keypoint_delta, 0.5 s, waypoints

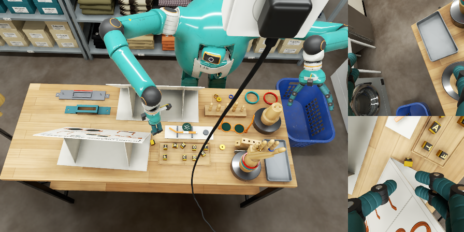R -77 1023 460, -3 100 -5, 48 -3 -88, 25, tips 0 -21 146, 12 20 147, -12 20 147. L 559 895 504, 16 76 -63, -82 46 35, 126, tips 0 75 145, 12 -74 147, -12 -74 147. Base. Camera 2066, 1 89 45, 100 -1 0

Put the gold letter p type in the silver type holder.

R569574496419476501385473481t500498500i500503500m500503500 L501501499 B500500500
